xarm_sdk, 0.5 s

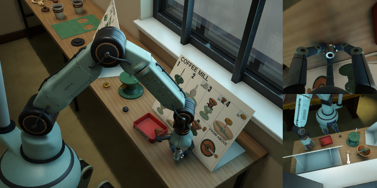R 305 -386 14, 0 -1 -100, 93 38 0, 32, tips 0 -23 146, 22 13 146, -21 12 146. Camera -314 -753 988, 54 50 -67, 68 -74 -1
arm.set_servo_cartesian([304.6, -385.9, 14.0, 180.0, 0.3, 112.3])
arm.set_gripper_position(194)
arm.move_thumb(0.0, -23.5, 146.0)
arm.move_index(21.5, 12.6, 145.8)
arm.move_middle(-20.9, 12.4, 146.0)

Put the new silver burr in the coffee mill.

arm.set_servo_cartesian([304.6, -385.8, 27.9, 180.1, 0.1, 112.3])
arm.set_gripper_position(105)
arm.move_thumb(0.0, -5.7, 138.2)
arm.move_index(-0.6, -0.3, 134.1)
arm.move_middle(1.4, -0.5, 133.7)
